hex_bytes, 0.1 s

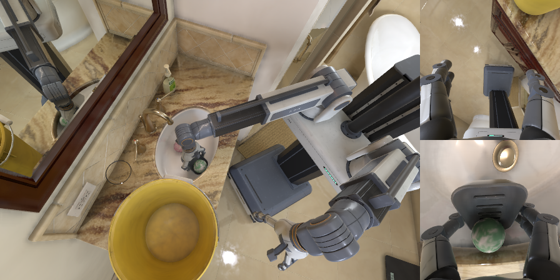R 4 882 294, 16 98 -8, 60 -3 80, 76, tips 0 -47 145, 12 44 146, -12 47 147. L 235 627 -24, -12 99 -6, -46 0 89, 126, tips 0 75 145, 12 -74 147, -12 -74 147. Camera 1736, 8 90 42, 100 -9 0

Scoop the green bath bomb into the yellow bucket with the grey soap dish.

8007E876080D7F87EE847800800800800800800800800800800800800800800800000800800800800800800800800800
